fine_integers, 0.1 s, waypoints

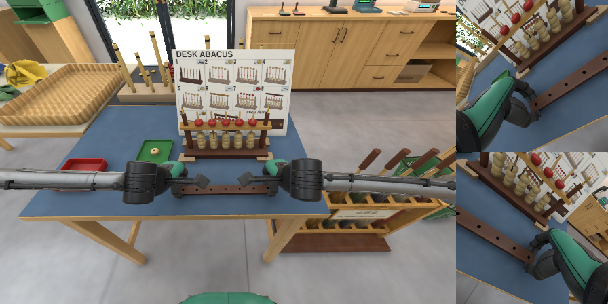R 435 -120 19, -1 0 -100, 100 1 -1, 23, tips 15 27 124, 23 65 125, 6 65 125, -11 43 56, -22 42 51. L 430 139 17, -1 1 -100, -100 -1 1, 23, tips 15 -27 125, 23 -66 125, 6 -65 125, -10 -43 56, -22 -41 51. Base. Camera 159 0 474, 68 0 -74, 0 -100 0
43506,-11976,1884,-22116,-22254,140,2326,1494,2713,12413,2345,6538,12522,643,6539,12517,-1054,4251,5557,-2204,4176,5077,42983,13917,1700,22254,-22108,-194,2326,1527,-2727,12451,2320,-6581,12505,605,-6526,12539,-998,-4300,5586,-2173,-4104,5099,0,0,0

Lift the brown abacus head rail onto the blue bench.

43521,-12075,1454,-22049,-22242,88,885,1591,4032,12108,2301,6005,12347,576,5801,12258,-986,4205,5604,-2079,3997,5214,42965,13946,1299,22189,-22216,-168,826,1603,-4213,12063,2262,-6037,12370,622,-5664,12235,-1011,-4327,5571,-2084,-4021,5188,7,8,5
